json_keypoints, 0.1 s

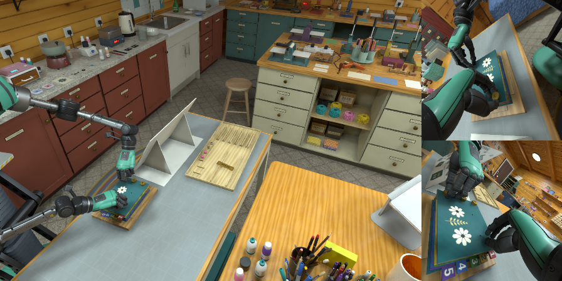R 518 75 82, 32 28 -91, 66 62 42, 3, tips 16 38 124, 23 56 126, 6 56 126, -10 40 66, -21 39 60. L 471 236 79, 0 1 -100, -4 100 1, 12, tips 15 -33 124, 24 -63 126, 6 -56 124, -10 -43 56, -22 -41 51. Base. Camera 988 -568 977, -12 78 -61, 99 17 1
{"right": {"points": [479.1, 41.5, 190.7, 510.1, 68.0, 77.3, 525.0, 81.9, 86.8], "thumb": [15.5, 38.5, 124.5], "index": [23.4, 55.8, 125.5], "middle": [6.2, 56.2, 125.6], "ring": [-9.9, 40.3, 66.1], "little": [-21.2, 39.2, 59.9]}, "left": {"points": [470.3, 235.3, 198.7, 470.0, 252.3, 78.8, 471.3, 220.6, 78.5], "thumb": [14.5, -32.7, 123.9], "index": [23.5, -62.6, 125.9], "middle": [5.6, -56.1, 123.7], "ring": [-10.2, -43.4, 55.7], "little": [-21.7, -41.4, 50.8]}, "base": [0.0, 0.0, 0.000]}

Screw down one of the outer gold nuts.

{"right": {"points": [479.2, 41.0, 182.2, 505.2, 62.4, 65.6, 528.9, 84.6, 80.5], "thumb": [14.0, 25.4, 126.7], "index": [23.4, 55.1, 125.5], "middle": [6.2, 55.5, 125.5], "ring": [-10.0, 40.6, 65.7], "little": [-21.3, 39.3, 59.5]}, "left": {"points": [470.5, 235.0, 198.4, 465.0, 252.4, 78.6, 475.9, 221.1, 78.2], "thumb": [14.5, -31.7, 123.9], "index": [23.6, -64.1, 125.9], "middle": [6.3, -57.6, 123.7], "ring": [-10.5, -42.9, 55.9], "little": [-21.2, -41.4, 50.8]}}
